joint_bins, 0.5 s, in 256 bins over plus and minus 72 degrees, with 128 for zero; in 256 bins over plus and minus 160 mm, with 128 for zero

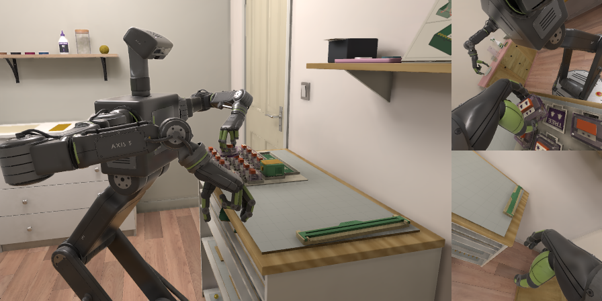R joints 95 89 -86 119 87 -61 11, 421 -357 1001, 0 -1 -100, 94 35 0, 67, tips 14 6 125, 24 88 126, 7 88 125, -10 41 66, -21 39 59. L joints 95 95 -87 131 132 -78 -72, 248 270 1000, 5 -9 -99, 26 96 -7, 47, tips 15 -15 124, 23 -77 126, 6 -77 125, -10 -43 56, -22 -42 51. Torso joints 395. Base. Camera 637 -1065 1339, -28 93 -24, 96 29 -1

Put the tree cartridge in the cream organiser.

128 128 128 128 128 128 128 177 128 128 128 128 128 128 128 128 128 128 128 128 128 128 128 126 120 129 127 135 112 103 85 128 131 129 129 128 128 128 127 128 128 128 128 128 128 128 128 128 128 128
